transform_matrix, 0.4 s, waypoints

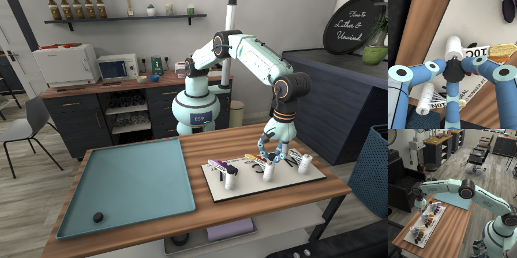R 659 116 133, 0 0 -100, -100 4 0, 23, tips 0 -18 146, 18 10 147, -17 10 146. Base. Camera 1086 -251 567, -83 16 -53, 22 98 -3
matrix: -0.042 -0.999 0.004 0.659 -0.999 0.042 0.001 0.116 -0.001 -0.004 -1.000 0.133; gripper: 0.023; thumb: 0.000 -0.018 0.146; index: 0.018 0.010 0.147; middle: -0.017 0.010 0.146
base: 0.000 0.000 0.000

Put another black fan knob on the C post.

matrix: -0.043 -0.999 0.005 0.659 -0.999 0.043 0.001 0.116 -0.001 -0.005 -1.000 0.115; gripper: 0.008; thumb: 0.000 -0.006 0.142; index: 0.005 0.003 0.140; middle: -0.004 0.001 0.139
